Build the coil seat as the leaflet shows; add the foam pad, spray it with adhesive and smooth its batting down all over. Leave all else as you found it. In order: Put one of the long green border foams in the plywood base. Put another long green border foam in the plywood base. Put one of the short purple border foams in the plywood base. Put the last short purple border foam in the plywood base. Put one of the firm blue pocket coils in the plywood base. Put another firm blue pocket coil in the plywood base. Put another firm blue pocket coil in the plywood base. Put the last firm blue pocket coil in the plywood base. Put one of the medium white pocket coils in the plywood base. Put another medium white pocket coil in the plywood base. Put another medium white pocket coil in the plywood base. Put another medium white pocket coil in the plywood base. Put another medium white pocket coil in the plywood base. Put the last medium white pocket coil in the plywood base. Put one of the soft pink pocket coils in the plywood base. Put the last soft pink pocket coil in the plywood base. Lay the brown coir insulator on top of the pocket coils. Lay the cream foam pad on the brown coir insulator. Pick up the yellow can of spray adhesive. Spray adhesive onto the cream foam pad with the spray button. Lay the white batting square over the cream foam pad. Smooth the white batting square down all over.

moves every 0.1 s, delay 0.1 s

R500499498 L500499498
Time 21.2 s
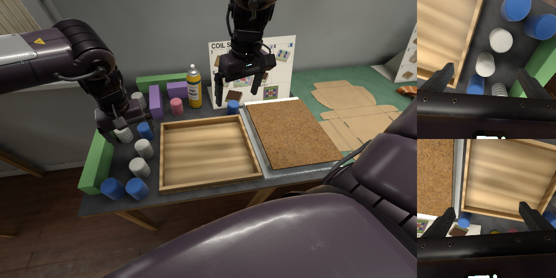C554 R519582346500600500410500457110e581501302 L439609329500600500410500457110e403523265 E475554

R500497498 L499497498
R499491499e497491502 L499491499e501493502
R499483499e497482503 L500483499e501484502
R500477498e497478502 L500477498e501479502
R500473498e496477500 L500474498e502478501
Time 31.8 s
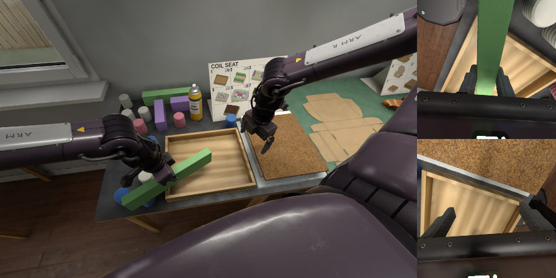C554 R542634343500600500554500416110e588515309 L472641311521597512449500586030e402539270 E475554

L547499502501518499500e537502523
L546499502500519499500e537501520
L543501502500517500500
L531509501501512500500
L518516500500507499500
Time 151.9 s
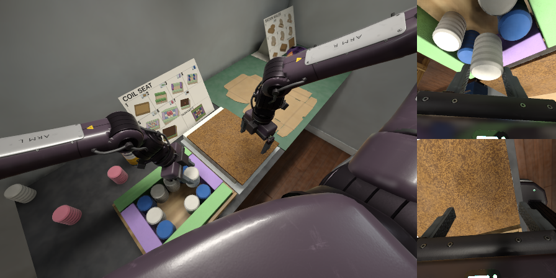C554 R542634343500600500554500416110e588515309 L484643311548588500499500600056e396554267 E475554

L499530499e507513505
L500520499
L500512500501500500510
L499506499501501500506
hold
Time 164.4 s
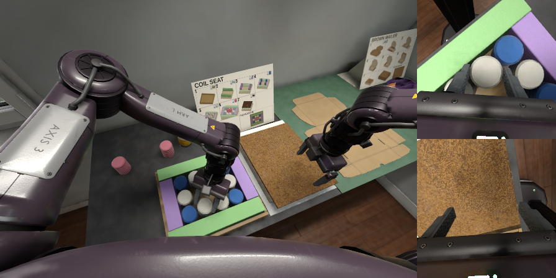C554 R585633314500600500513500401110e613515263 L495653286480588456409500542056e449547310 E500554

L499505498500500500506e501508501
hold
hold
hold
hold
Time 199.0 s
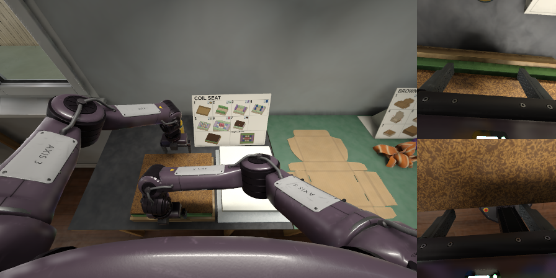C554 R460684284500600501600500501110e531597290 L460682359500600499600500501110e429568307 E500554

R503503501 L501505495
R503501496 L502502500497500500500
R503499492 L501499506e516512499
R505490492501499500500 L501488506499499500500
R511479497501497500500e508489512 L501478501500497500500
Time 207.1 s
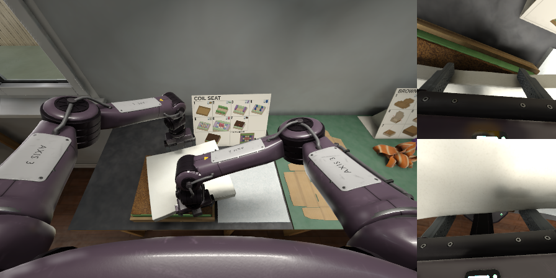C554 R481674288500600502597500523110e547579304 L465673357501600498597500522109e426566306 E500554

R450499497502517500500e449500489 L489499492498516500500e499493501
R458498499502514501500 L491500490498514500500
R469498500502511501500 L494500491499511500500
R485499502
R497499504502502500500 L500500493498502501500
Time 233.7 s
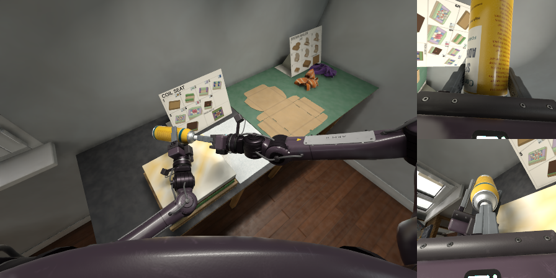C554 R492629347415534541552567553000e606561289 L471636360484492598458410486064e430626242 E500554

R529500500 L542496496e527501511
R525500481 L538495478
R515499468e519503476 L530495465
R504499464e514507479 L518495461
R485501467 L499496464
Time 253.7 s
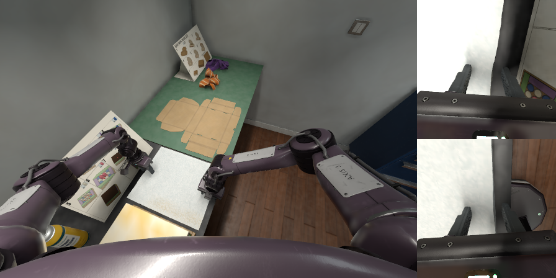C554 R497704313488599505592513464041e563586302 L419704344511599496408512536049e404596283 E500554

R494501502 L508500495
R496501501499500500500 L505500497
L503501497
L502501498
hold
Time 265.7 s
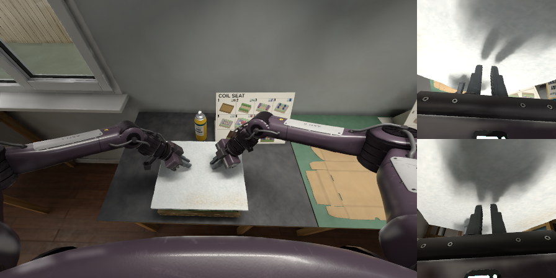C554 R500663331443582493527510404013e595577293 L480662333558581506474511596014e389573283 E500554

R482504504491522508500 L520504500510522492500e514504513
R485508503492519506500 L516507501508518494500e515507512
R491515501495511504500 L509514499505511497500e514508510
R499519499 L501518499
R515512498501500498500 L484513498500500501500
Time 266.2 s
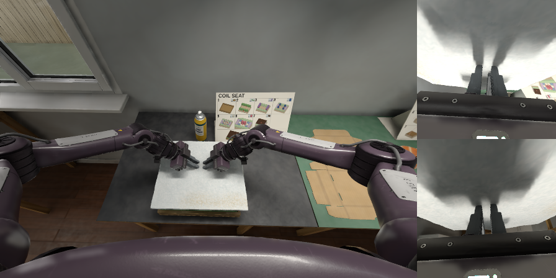C554 R493668333434575500499499400013e594585290 L487668333566575499502500600014e394576288 E500554

R532506498500500495500 L469506499500500504500
R544506498500500493500 L456505500500499507500
R550506498500500492500 L451505499499499508500
R550506497499500492500 L451504499499499508500
R550505497499500492500e517485492 L451504500499499508500
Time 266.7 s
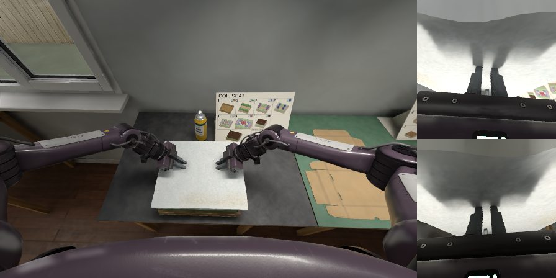C554 R513669334440580501499500400013e603580286 L467669334560580499502499600014e388572283 E500554

R549505497499500492500 L454504499499499508500
R545503497499500492500 L457502498499499507500e491488493
R530496497 L470495498500499505500
R517490496 L484489497500500504500
R513491490500499498500 L487492490
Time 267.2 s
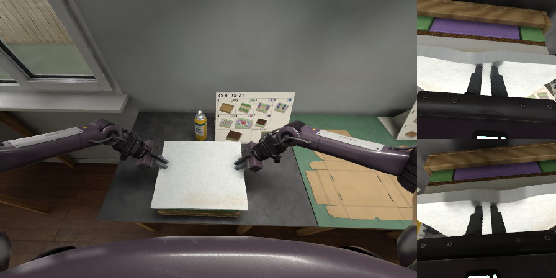C554 R530667333447585501498499400013e611574280 L450667334553585499502500600014e382566278 E500554

R514498484 L487498485
R510510486500500499500 L490510487
R506521493 L495521494
R503526499 L498526499
R504524501 L497523500
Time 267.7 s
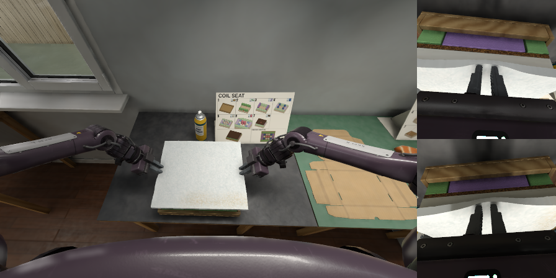C554 R534673329448585501499500400013e612576278 L446673330553585499502500600014e381568277 E500554

R514509499 L486508499
R521489498 L478490499
R514470499 L486472499
R503460499e509481496 L497460499
R499472499 L500472498
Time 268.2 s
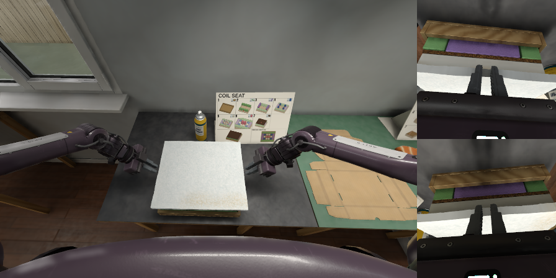C554 R541665328448585500498500400013e617570273 L440665330552585499502500600014e377564271 E500554

R500490498 L500490498
hold
hold
R500500500
hold
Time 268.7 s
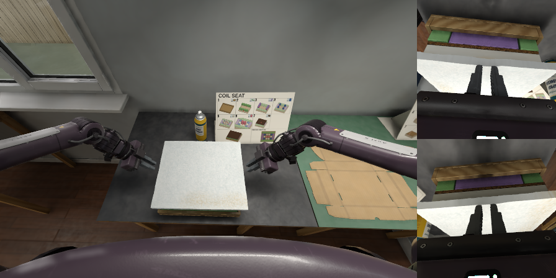C554 R541663328448585500499499400013e617569273 L439662330552585499502500600014e377563270 E500554

R491499501500500501500 L509499501500500499500
R476499507500500502500 L525499506500500497500e510503516
R464500512500500504500 L538500511500500496500e515505522
R457501515500500505500 L544500515500499496500
R454501516501500505500 L546500514500500496500
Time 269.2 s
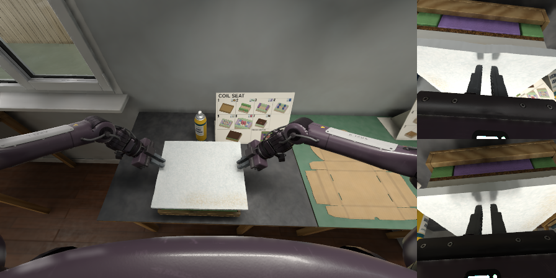C554 R526663333443582500499499400013e610574281 L454663335557582499501500600014e382566278 E500554

R454499515501500505500 L547499513500500495500
R454499513500500505500 L547499512500500495500
R455499513500500504500 L546499513501500495500
R458501514501500504500 L543502512501500495500
R463505513501500504500e469509517 L538505511500499496500e526511519
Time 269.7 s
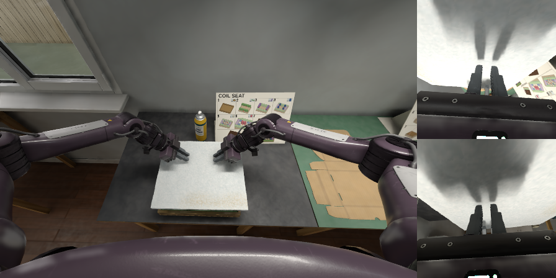C554 R500663342436577500499499400013e594581292 L480663342564577499502500600014e395573289 E500554

R474511507500500503500e475508512 L527511507
R489517503 L512517503500500499500
R507516499501501499500 L494515499500500500500
R524508497501501497500 L476507498501500503500
R540506498500500494500 L461505499500499506500
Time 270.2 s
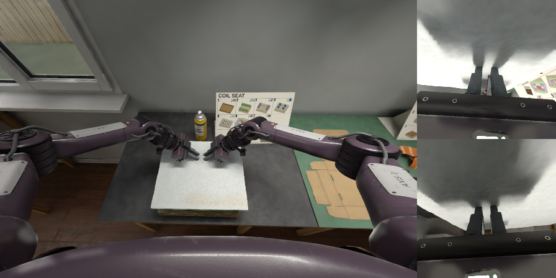C554 R497668345435576501499500400013e590583294 L484668345565576499502500600014e400576292 E500554

R548506499499500493500 L454505499500499507500
R551506499499501492500 L451505500500500508500
R552506499499501492500 L450505500499500508500
R550505499499500492500 L451505499499499508500e490488495
R549504498499500492500 L454504498499500508500
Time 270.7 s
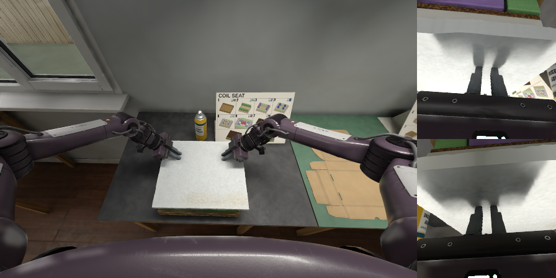C554 R520669345443582500499500400013e600578290 L460669346557582500501500600014e392570288 E500554

R539498497500501493500 L464497498500500506500
R522485497 L479484498
R501481501499500499500e501489504 L499480500
R479488506500499502500e487497513 L522487505500500498500
R464496510500500504500e477506517 L537496509499500496500
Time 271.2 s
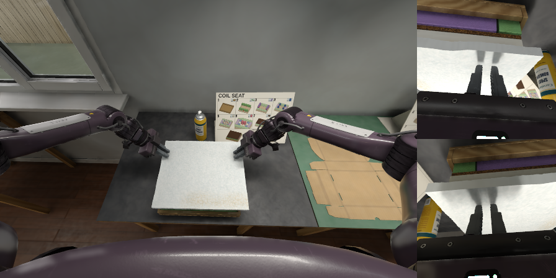C554 R525663346446584500499500400013e603573289 L455663347555584500501500600014e389566287 E500554

R457499514500500505500 L544499513499500495500
R455500514500500506500 L546499513500500494500
R454499513500500506500 L546499512501500494500
R457500512501500506500 L543500511501500494500
R463504510501500505500 L538504509500500495500
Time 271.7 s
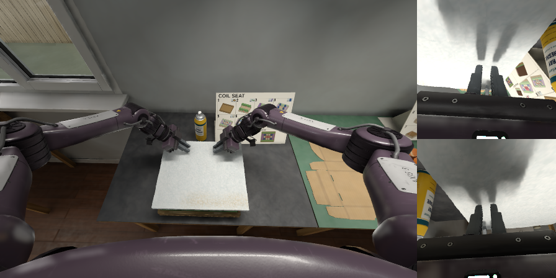C554 R500664353437577500499499400013e586579297 L480663354563577499502500600014e403573295 E500554

R475511506500501503500 L526510506500500497500
R489516503 L512516502
R507515499501500499500 L494516499
R524508498501500497500 L476508499500500503500
R539506498500500495500 L461505498500499506500e490491499
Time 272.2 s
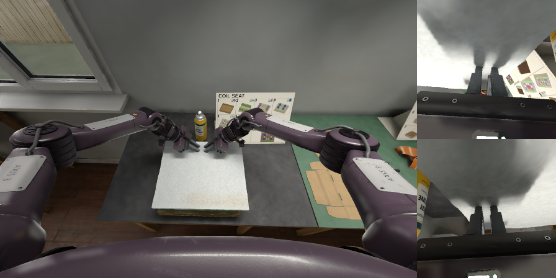C554 R497669356435576501499500400013e581583299 L484669356565576499502500600014e409577297 E500554

R548506498499500493500 L453504500500499507500
R551505498499501492500e519488497 L451504500500500507500
R551505498499501492500 L451504500500500507500
R550505498499500492500 L452504499499499508500
R548504498500500492500 L454503499500499508500
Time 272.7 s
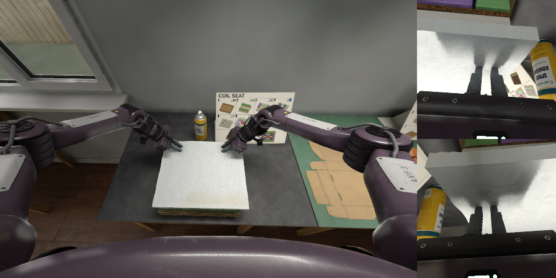C554 R520669356443582500499500400013e591577296 L461669357557582499502500600014e401571295 E500554

R539497498500501494500 L463496499500500506500
R523485498499501496500 L479483499
R511481499500500497500 L492480498
R503488498 L499488498500500501500
hold
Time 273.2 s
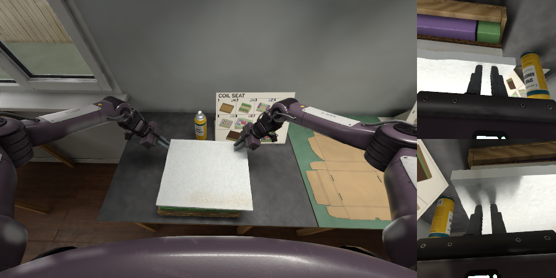C554 R530663355448585500499500400013e598572293 L450663357553585499501500600014e395566292 E500554

hold
L500499498
hold
hold
L515499487500500499500
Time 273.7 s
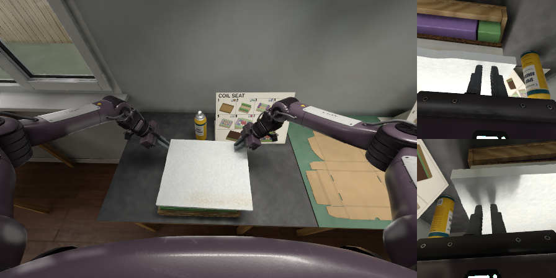C554 R530663355448585500499500400013e598572293 L450663356553585499502500600014e395566292 E500554

R498499496 L530498475500501497500
R487499484500500502500 L537499469500501496500e495504495
R475498471500501504500 L539499467500501495500
R467498463500502506500 L540498466500501495500
R463498460500501506500e508509489 L541498466500501495500
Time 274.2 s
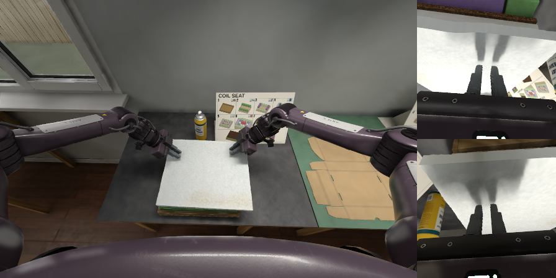C554 R520663345443582501498500400013e602575289 L470663341559581498503500600014e391568287 E500554

R462499459500501506500e505509491 L541499467500501495500
R462499460501501506500e503512491 L540500467500501495500
R465501463501501506500e501513493 L536502470500501496500
R470504467500501505500 L530506474500500496500
R482513479500501503500 L518514485
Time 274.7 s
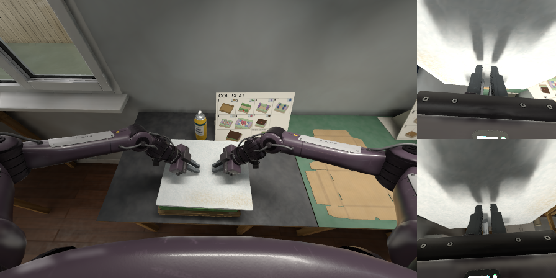C554 R501664325435576503495500400013e604581284 L491664324565576497505500600014e392574286 E500554

R495520492 L504519494
R514515497500500499500 L485514499500501502500
R531506497499500496500 L468506500500501504500e491491495
R544505496499500493500 L456504501500499507500e486486492
R549505497499500492500 L451504501500499508500
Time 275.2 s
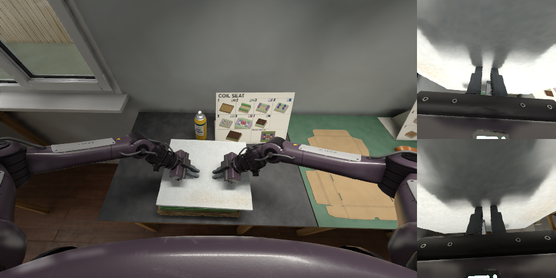C554 R509669323437578503495500400013e607581281 L482669324563578497505499600014e390574284 E500554

R550505497499500493500 L451505501500500508500
R549505497499500493500 L451504502500500508500
R547504497499500492500 L453504502499500507500
R544503497499501492500 L457502501499499507500
R530496497 L470495500500499506500
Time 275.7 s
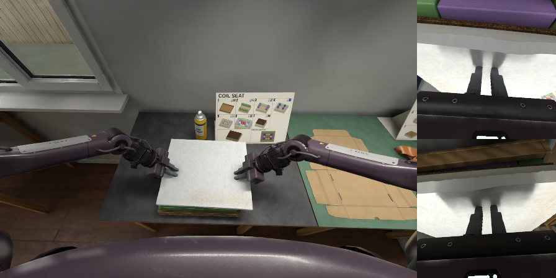C554 R532669322445584503495500400013e616574273 L459669325555584497505500600014e382568278 E500554

R517489499499500497500 L483489501
R514491507 L487491508
R514497513 L487498514
R510510510e495500508 L491510511e508501511
R505522503 L495521503
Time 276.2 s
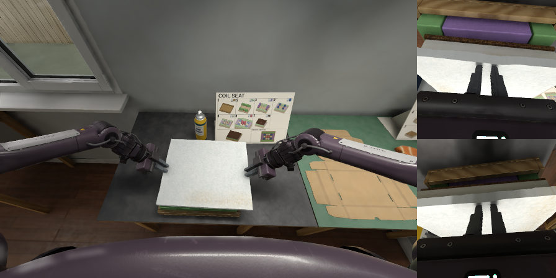C554 R540668325447585502495499400013e617572272 L452668330552585497505500600014e382566278 E500554

R503526499 L497526499
R504522497 L496523498
R514508497 L486508498
R521490497 L478491498
R514470499500500499500 L484473499
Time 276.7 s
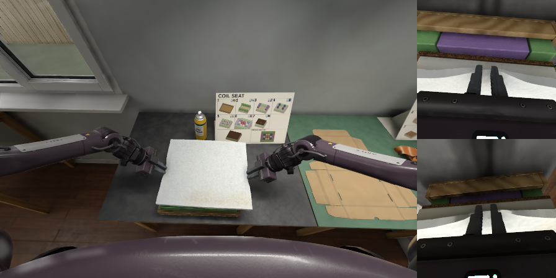C554 R545674325447585502495499400013e617573271 L446673330553585498505500600014e382568277 E500554

R503460499 L496461499
R499472498 L501472497
R500490498
L500499499
hold
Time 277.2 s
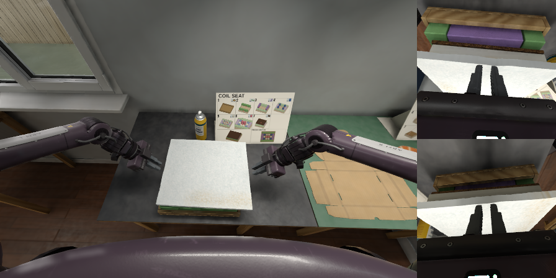C554 R546662325448585502495500400013e620568268 L445663330552585498505500600014e379563274 E500554

hold
hold
R499499497 L500499498
hold
hold
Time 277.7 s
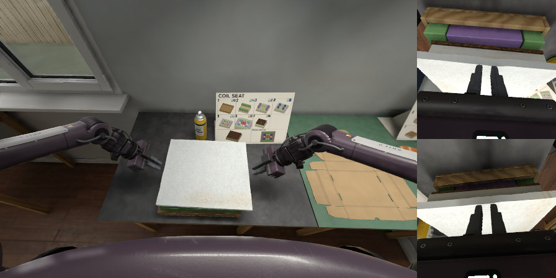C554 R546662325448585502495500400013e620568268 L445663330552585498505500600014e379563274 E500554

hold
R483500495500500502500 L516500493500500498500
R466500490501500503500 L533500486500500497500
R458500487501500504500e492508511 L541500482500500496500e506505508
R455500486500500505500e490510513 L544499482500500495500
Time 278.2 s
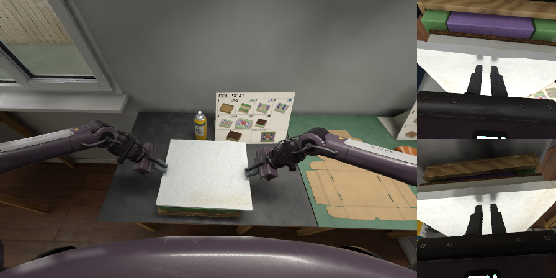C554 R534663321444583503495500400013e618570270 L457663325556583497505500600014e380565275 E500554

R453500486500500505500e488513514 L545499481500500495500
R453500486501500505500e487513514 L545499481500500495500
R453499486501500505500e485515514 L545499482500500495500
R454500485500500505500 L544500481500500495500
R459504487501500504500 L540503483500500496500
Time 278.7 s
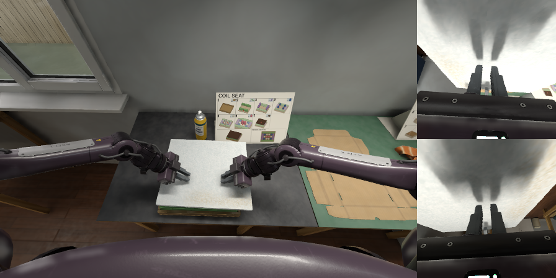C554 R507663314437577503495500400013e611578277 L483663315563577497505500600014e385571280 E500554

R467508490501500503500 L533508486500500496500
R482514494500500502500 L518515492
R497518497 L503518497500500500500
R515512498500500498500 L485512500500500502500
R532506497500500496500 L469505500500500504500e490490493
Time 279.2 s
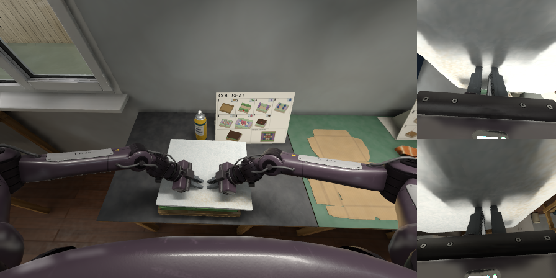C554 R500668311434575503496500400013e607584279 L490669312566575497505500600014e388576282 E500554

R545506497500501494500 L456504501500500506500e486485490
R550506497499500492500 L451505501500500508500
R550506497499500491500 L451505502500499508500
R550505497499500492500 L452504502500499508500
R548504497499501492500e514484486 L453504501500500508500
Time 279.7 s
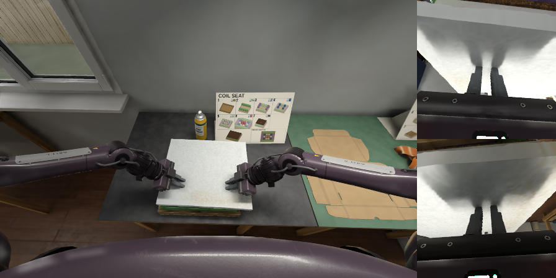C554 R522669311441581503496501400013e617576271 L468669314558581498505499600014e380569275 E500554

R545502497499501492500e512483488 L457502501500500507500
R530491498 L471490501500500505500
R512481498 L488480499
R489484495500500500500 L511484493499500500500
R469493490501500503500 L529493487499500497500
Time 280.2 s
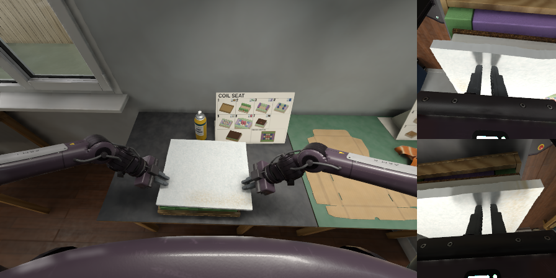C554 R532664309446584503495500400013e621570266 L458663313554584497505500600014e376564269 E500554

R458498487500500505500 L540498483500500495500
R455498487500500506500 L544498483500500494500e509509513
R453499487501500506500 L545499482500500494500e512510516
R455500487501500506500 L545499483500500494500
R460502488500500505500 L540503484500500494500
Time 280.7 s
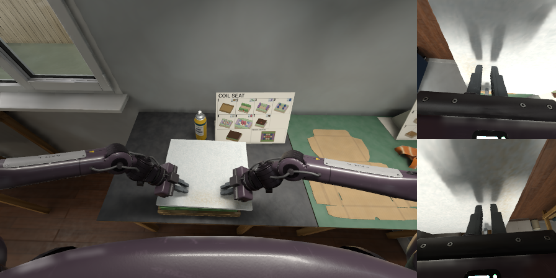C554 R507663302437578503495500400013e614579273 L482663303562578497505500600014e381570275 E500554

R467507490500500504500e483515514 L532507487500500495500
R481514494501500503500 L518514492
R497518497 L503518497
R516512498500500498500 L485512499500500502500
R532506497499500496500 L469505500500500504500
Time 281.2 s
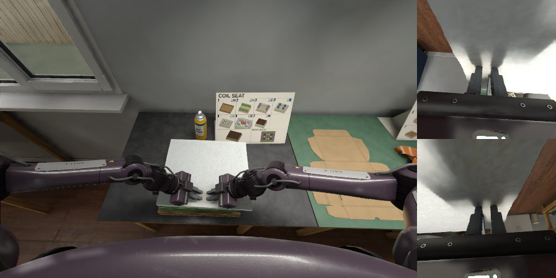C554 R499669300434575503495501400013e610584275 L489669300566575496505500600014e385576277 E500554

R544505497499500494500 L457504501500499506500
R548505497499500492500 L452504501500499508500e484483484
R549505497499500492500 L451504501500500508500e486483485
R550505496499500492500 L451504502500500508500
R547504496499500492500 L454503501500500507500
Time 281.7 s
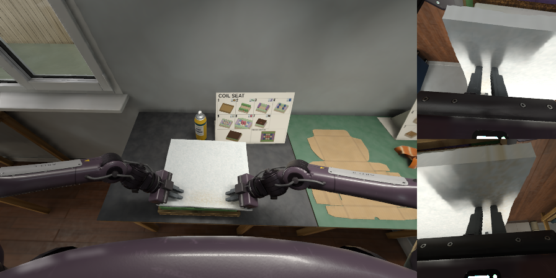C554 R522669299442581503496501400013e620575266 L467669302558581497505500600014e377568268 E500554

R543502496499501493500 L458501500500500507500
R529490497499501495500 L472490500
R515480498 L486479500
R506485498500500498500 L495483500500500502500
R502494499
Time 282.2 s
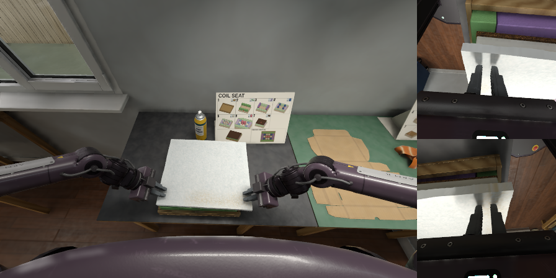C554 R534664298447585503495500400013e625568258 L454663302553585497505500600014e372562261 E500554

hold
hold
hold
hold
R507486493500500500540 L493486494500500500540
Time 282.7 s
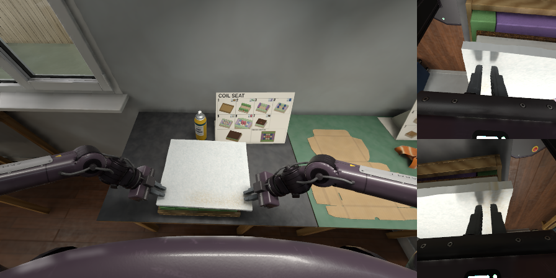C554 R534663298448585503495500400013e625568258 L454663302552585497505500600014e372562261 E500554

R515474488500500500540 L484474489500500500540
R526473480500500500540 L473473481500500500540
R535477473500499500540 L463477475500500500540
R539479471500500500540 L459479474500500500540
R540480472500500500540 L459480475500500500540
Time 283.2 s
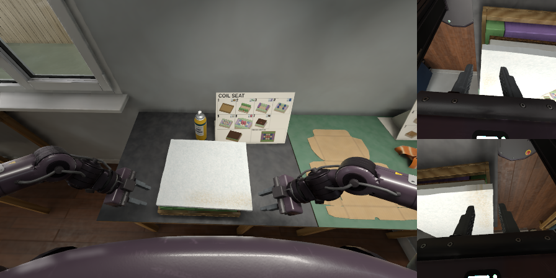C554 R550650288448585503495500400053e630554237 L438650293552585498505500600059e367554238 E500554

R539481474500500500540e496474450 L460481475500500500540
R536482475500500500540e492477452 L463482477500500500536e505492456
R529485480500500501540e490484463 L470485481e507497467
R521489484499499500540e493488475 L478489486
R512495492499499500530 L488495493
